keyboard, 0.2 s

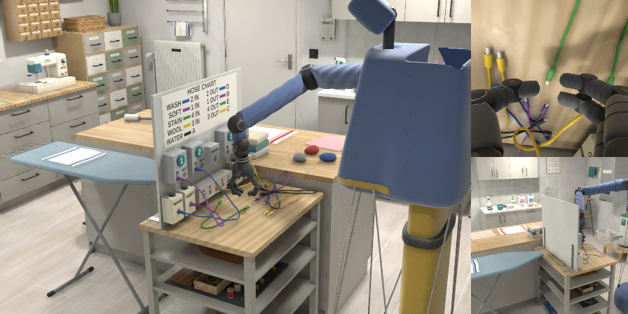R 21 1051 2564, 5 99 14, -92 -1 40, 26, tips 0 -25 159, 15 23 160, -15 23 160. Base. Camera 1134, -1 32 95, 100 2 0

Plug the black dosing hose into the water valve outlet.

> d1 w7 k1 e9 x1
